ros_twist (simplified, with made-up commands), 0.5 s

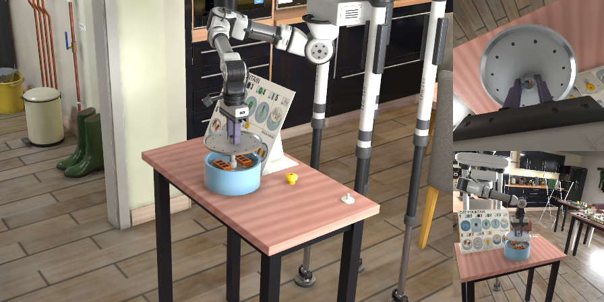R 672 199 960, 0 0 -100, 4 -100 0, 29. Base. Camera 1495 1881 1763, -39 -82 -41, -91 42 1

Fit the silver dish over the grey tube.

twist: {linear: {x: 0.001, y: 0.002, z: -0.019}, angular: {x: 0.00, y: 0.00, z: 0.00}}
gripper: {position: 0.000}
cmd_vel: {linear: {x: 0.000, y: 0.000}, angular: {z: 0.000}}
